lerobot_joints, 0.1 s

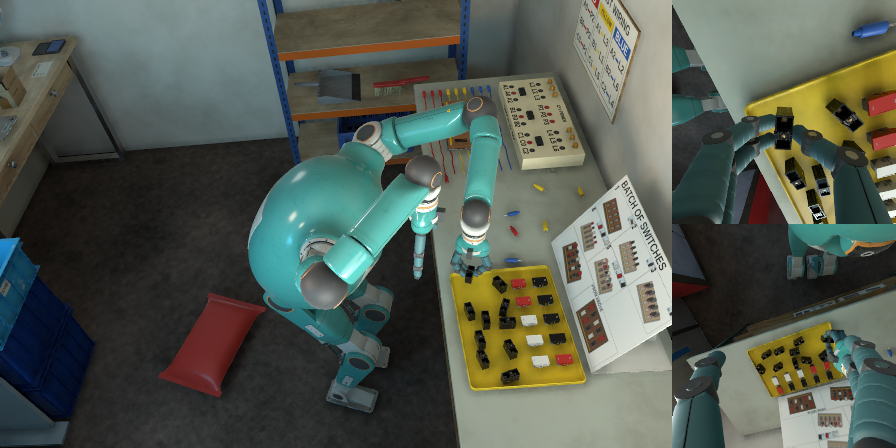R joints 8 139 67 105 -35 104 152, 319 -190 1153, 0 0 -100, 0 100 0, 126, tips 0 -75 146, 12 74 147, -12 74 147. L joints 140 39 -97 105 -69 71 84, 417 -32 883, 0 0 -100, 100 -10 0, 14, tips 0 16 145, 12 -16 146, -12 -16 146. Torso joints 368. Base. Camera 484 -1022 2188, -28 62 -74, 95 28 -12
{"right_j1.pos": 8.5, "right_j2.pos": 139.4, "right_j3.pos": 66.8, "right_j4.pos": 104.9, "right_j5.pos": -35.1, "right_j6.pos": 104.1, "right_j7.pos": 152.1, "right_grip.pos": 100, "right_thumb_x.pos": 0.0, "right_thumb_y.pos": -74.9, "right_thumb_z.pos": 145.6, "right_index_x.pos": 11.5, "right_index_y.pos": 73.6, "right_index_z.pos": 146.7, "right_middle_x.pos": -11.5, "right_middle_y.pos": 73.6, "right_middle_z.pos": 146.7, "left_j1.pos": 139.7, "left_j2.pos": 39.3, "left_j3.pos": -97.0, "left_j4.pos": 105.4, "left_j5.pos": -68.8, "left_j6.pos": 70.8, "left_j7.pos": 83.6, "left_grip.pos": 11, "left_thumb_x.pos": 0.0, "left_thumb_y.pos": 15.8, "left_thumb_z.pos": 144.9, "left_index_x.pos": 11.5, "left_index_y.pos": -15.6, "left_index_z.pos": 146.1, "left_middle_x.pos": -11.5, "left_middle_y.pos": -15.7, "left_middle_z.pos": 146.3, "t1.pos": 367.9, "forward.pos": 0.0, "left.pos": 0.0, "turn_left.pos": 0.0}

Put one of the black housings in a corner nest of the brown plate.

{"right_j1.pos": 8.5, "right_j2.pos": 139.4, "right_j3.pos": 66.8, "right_j4.pos": 104.9, "right_j5.pos": -35.1, "right_j6.pos": 104.1, "right_j7.pos": 152.1, "right_grip.pos": 100, "right_thumb_x.pos": 0.0, "right_thumb_y.pos": -74.9, "right_thumb_z.pos": 145.6, "right_index_x.pos": 11.5, "right_index_y.pos": 73.6, "right_index_z.pos": 146.8, "right_middle_x.pos": -11.5, "right_middle_y.pos": 73.6, "right_middle_z.pos": 146.8, "left_j1.pos": 141.0, "left_j2.pos": 40.0, "left_j3.pos": -95.7, "left_j4.pos": 104.8, "left_j5.pos": -66.9, "left_j6.pos": 72.8, "left_j7.pos": 82.7, "left_grip.pos": 0, "left_thumb_x.pos": 0.0, "left_thumb_y.pos": 8.1, "left_thumb_z.pos": 141.7, "left_index_x.pos": 11.5, "left_index_y.pos": -9.1, "left_index_z.pos": 144.2, "left_middle_x.pos": -11.5, "left_middle_y.pos": -9.2, "left_middle_z.pos": 144.3, "t1.pos": 367.9, "forward.pos": -0.3, "left.pos": 0.1, "turn_left.pos": 0.0}
